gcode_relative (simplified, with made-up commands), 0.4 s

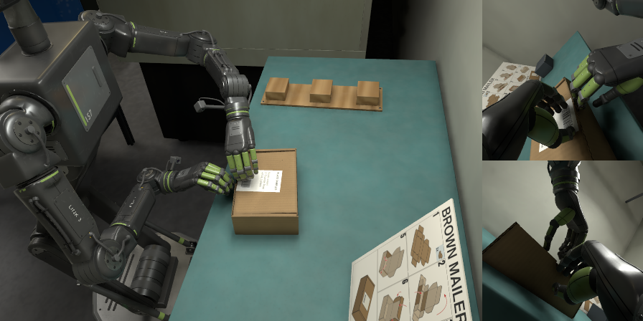R 404 -49 906, 87 -19 -45, 47 4 88, 19, tips 15 30 124, 21 64 126, 4 64 125, -12 64 121, -28 66 109. L 448 -27 945, 18 -21 -96, 0 98 -22, 33, tips 15 -21 124, 21 -70 125, 4 -70 125, -13 -70 122, -27 -73 110. Base. Camera 614 -738 1690, -16 70 -69, 99 12 -11

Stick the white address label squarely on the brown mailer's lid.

T1 G91 G1 X0.2 Y-0.4 Z-0.1
T2 G91 G1 X-0.1 Y-4.2 Z0.3 A0.0 B0.0 C0.0 S15.4
T2 M100 (thumb) -0.2 -1.0 0.0
